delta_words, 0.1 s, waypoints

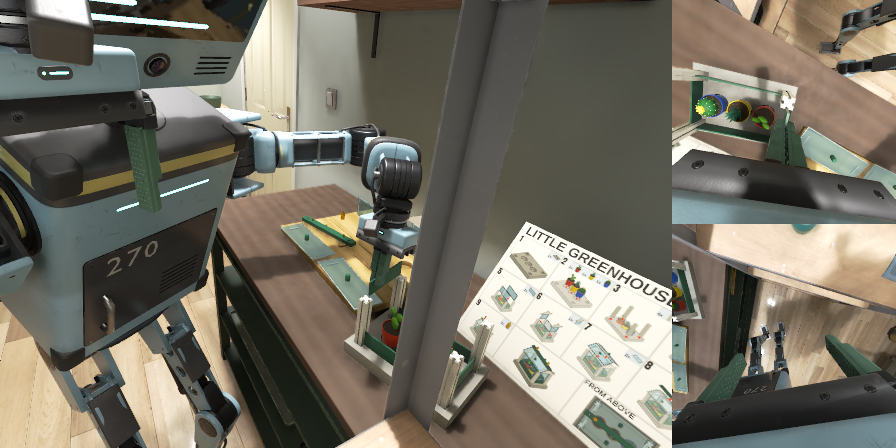R -189 134 251, 0 100 0, -50 0 -86, 110. L 112 418 611, -8 99 -9, -71 1 70, 2. Base. Camera 600, 3 44 90, 100 -7 0

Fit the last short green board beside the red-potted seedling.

R right 0 L left 2 down 7 near 2 tipaway 0 close 2 B500500500
